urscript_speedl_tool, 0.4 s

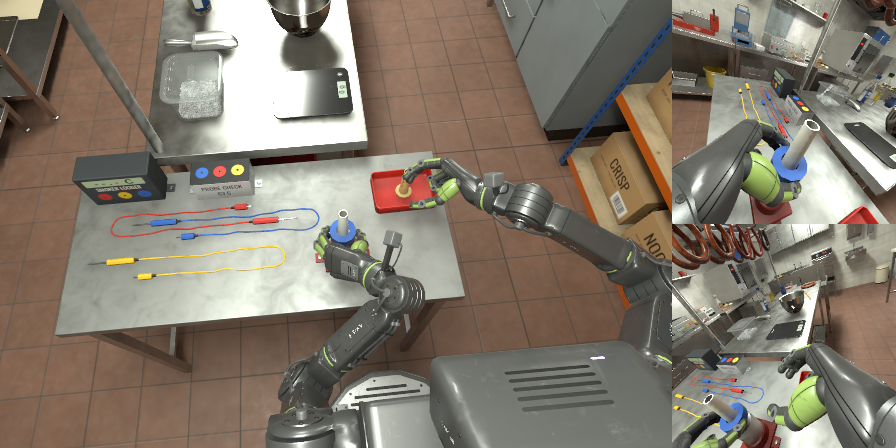R 148 762 448, -82 56 -7, -9 -1 100, 47, tips 15 16 124, 24 77 125, 6 77 125, -10 40 66, -21 39 60. L 3 851 392, 0 58 81, 100 0 0, 50, tips 15 -14 124, 24 -79 125, 6 -79 125, -10 -40 63, -21 -40 57. Base. Camera 995, -1 90 44, 100 1 0

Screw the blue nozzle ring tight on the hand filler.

speedl(in_tool([0.000, -0.001, -0.001, 0.00, 0.00, 0.00]), a=5) # right
rq_move(130) # right
set_thumb([0.000, 0.000, 0.000]) # right
set_index([0.000, 0.000, 0.000]) # right
set_middle([0.000, 0.000, 0.000]) # right
set_ring([0.000, 0.000, 0.000]) # right
set_little([0.000, 0.000, 0.000]) # right
speedl(in_tool([0.000, -0.005, 0.007, -0.64, 0.00, 0.47]), a=5) # left
rq_move(163) # left
set_thumb([0.000, -0.003, -0.003]) # left
set_index([0.000, 0.007, -0.003]) # left
set_middle([-0.001, 0.007, -0.003]) # left
set_ring([0.000, 0.000, -0.007]) # left
set_little([0.002, -0.003, -0.005]) # left
set_base([0.000, 0.000, 0.000])
